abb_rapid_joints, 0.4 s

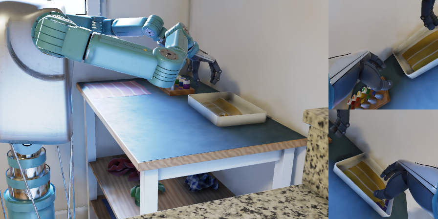R joints 81 18 -68 86 31 -80 60, 649 -61 133, 14 0 -99, 99 2 14, 45, tips 15 17 125, 21 77 126, 4 77 125. L joints 88 31 -77 92 40 -74 64, 650 135 137, 13 0 -99, -99 -2 -13, 43, tips 15 -18 124, 21 -75 125, 4 -76 125. Torso joints 247. Base. Camera -109 -1375 508, 39 87 -31, 91 -40 2
T_ROB_R: MoveAbsJ [81.0,17.6,-68.2,85.6,31.1,-80.4,59.7], vmax, fine, tool0;
T_ROB_R: g_MoveTo 44.7;
T_ROB_R: Set_thumb [14.6,17.2,124.7];
T_ROB_R: Set_index [21.0,76.9,125.6];
T_ROB_R: Set_middle [4.1,77.0,125.3];
T_ROB_L: MoveAbsJ [87.6,30.8,-77.3,91.5,39.9,-74.1,63.5], vmax, fine, tool0;
T_ROB_L: g_MoveTo 42.7;
T_ROB_L: Set_thumb [14.8,-17.8,123.9];
T_ROB_L: Set_index [21.2,-75.4,125.3];
T_ROB_L: Set_middle [3.8,-75.6,125.1];
Set_torso [247.1];
Set_base [0.0,0.0,0.0];

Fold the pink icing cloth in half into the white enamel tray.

T_ROB_R: g_MoveTo 45.1;
T_ROB_R: Set_thumb [14.8,16.9,124.8];
T_ROB_R: Set_index [21.0,77.0,125.6];
T_ROB_R: Set_middle [4.1,77.2,125.4];
T_ROB_L: MoveAbsJ [87.6,30.8,-77.3,91.5,40.0,-74.0,63.5], vmax, fine, tool0;
T_ROB_L: g_MoveTo 42.9;
T_ROB_L: Set_thumb [14.9,-17.5,123.9];
T_ROB_L: Set_index [21.1,-75.1,125.3];
Set_base [-26.8,-8.9,11.9];
